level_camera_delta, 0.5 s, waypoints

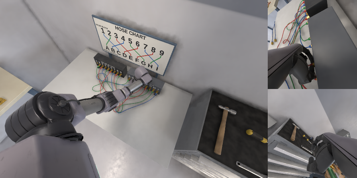R 370 600 -206, 49 87 11, 65 -44 62, 12, tips 16 27 109, 23 66 110, 5 44 74, -11 40 66, -27 37 59. L 34 854 477, 40 91 -8, 91 -40 -9, 0, tips 13 -36 107, 21 -54 110, 5 -45 63, -12 -43 56, -28 -40 51. Base. Head 59 62. Camera 895, 0 88 47, 100 0 0

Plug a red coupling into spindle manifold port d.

R501500502500500500501t500500500i501500500r500500500l500500499 L510494512501500499500t508481489i499520485m500501500r500500500l500500500 B500500500 E499500
